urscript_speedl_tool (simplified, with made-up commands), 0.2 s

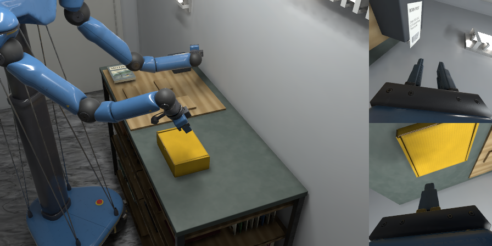R 20 974 1289, 37 87 34, -35 -20 91, 0. L 69 1014 2098, 3 23 97, -8 -97 23, 34. Base. Camera 1189, 0 59 81, 100 -1 0

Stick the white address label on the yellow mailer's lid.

right: speedl(in_tool([0.043, -0.020, 0.082, 0.00, 0.00, 0.00]), a=5)
right: rq_move(254)
left: speedl(in_tool([0.006, -0.091, 0.021, 0.00, 0.00, 0.00]), a=5)
left: rq_move(163)
set_base([0.000, 0.000, 0.00])
